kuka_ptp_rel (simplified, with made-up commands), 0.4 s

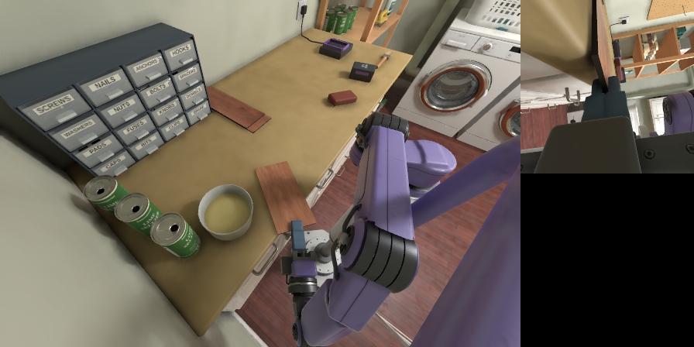R joints -40 -74 75 88 -27 105 83, 111 302 4, 76 -65 0, 0 0 100, 4. Camera 35 493 501, 44 -38 -82, -65 -76 0

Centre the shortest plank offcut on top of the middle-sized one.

PTP_REL {A1 5.42, A2 -3.88, A3 -11.72, A4 12.49, A5 -2.54, A6 -1.43, A7 -0.40}
GRIP(0.0)
